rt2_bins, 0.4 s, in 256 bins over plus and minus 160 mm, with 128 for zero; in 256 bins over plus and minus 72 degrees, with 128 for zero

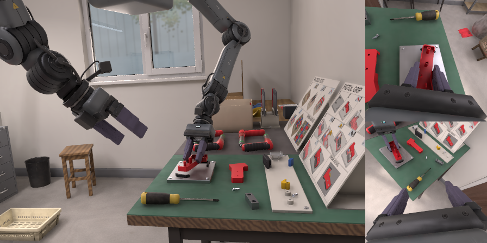R 205 -363 208, 43 56 -71, 90 -34 28, 94. L 197 -24 51, -1 -70 -71, -100 1 0, 35. Base. Camera 638 -922 350, -46 87 -17, 89 45 -6

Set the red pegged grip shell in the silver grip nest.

0 128 128 128 128 128 128 0 128 128 127 128 128 128 176 128 128 128
